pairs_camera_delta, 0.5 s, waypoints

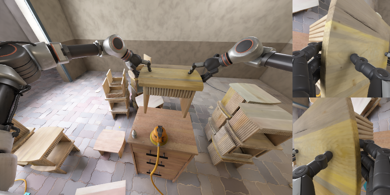R 280 -132 579, -52 25 82, 76 57 31, 33, tips 0 -27 143, 23 33 147, 0 24 146, -23 20 145. L -1 -158 612, 63 35 69, 77 -42 -48, 35, tips 0 27 143, 23 -34 147, 0 -26 145, -23 -22 146. Base. Camera 1475, 0 -78 -63

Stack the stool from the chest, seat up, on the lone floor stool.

R: position x=-7 y=-4 z=-7 rotation rx=-0.1 ry=+1.9 rz=-2.3 grip=-15 thumb thumb_x=+0 thumb_y=+22 thumb_z=-7 index index_x=+0 index_y=-21 index_z=-6 middle middle_x=+0 middle_y=-19 middle_z=-6 ring ring_x=+0 ring_y=-13 ring_z=-3 | L: position x=-2 y=-3 z=-8 rotation rx=+0.7 ry=-1.5 rz=+1.9 grip=-15 thumb thumb_x=+0 thumb_y=-22 thumb_z=-7 index index_x=+0 index_y=+18 index_z=-4 middle middle_x=+0 middle_y=+18 middle_z=-5 ring ring_x=+0 ring_y=+15 ring_z=-4 | base forward=-1 left=+74 turn_left=-0.5
